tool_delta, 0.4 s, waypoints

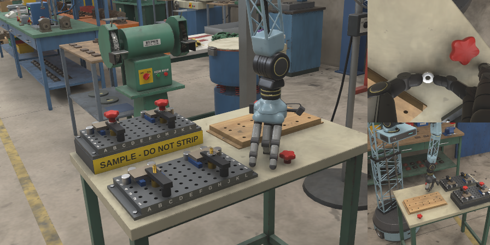R 241 565 1214, 0 100 0, -36 0 -93, 20, tips 0 -24 157, 30 114 166, 0 19 159, -30 114 165. Camera 570, -2 35 94, 100 6 0

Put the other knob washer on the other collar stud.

R497505474500500500485t500504499i500491506m500496499r500488507
